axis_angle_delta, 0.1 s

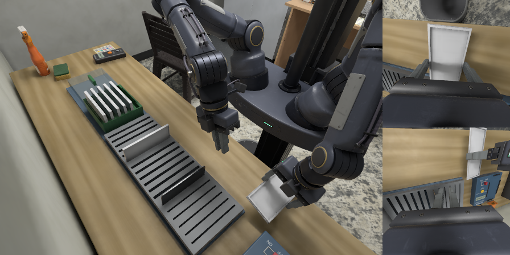R 456 78 958, 0 34 -94, 1 94 34, 13. L 385 245 866, 0 -27 -96, 1 96 -27, 85. Base. Camera 777 316 1449, -45 -52 -73, -77 64 2

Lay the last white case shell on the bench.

right position: 3.8 -0.9 -1.2; rotation: -1.00 -0.01 0.00 9.9
left position: -0.1 2.6 -2.2; rotation: 1.00 -0.03 0.04 9.8; gripper: 7.9
base: 0.0 0.0 0.0
